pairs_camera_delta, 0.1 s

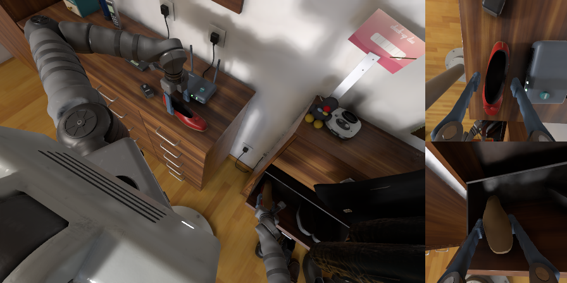R 270 302 1042, 22 -21 95, 85 53 -8, 55. L -142 -157 859, -6 46 89, 65 -66 38, 76. Camera 1621, 9 -45 -89

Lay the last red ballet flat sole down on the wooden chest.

R: position x=-10 y=+9 z=-46 rotation rx=+0.2 ry=-0.1 rz=-0.1 grip=-9 | L: position x=+3 y=-17 z=-33 rotation rx=-0.1 ry=-0.2 rz=+0.1
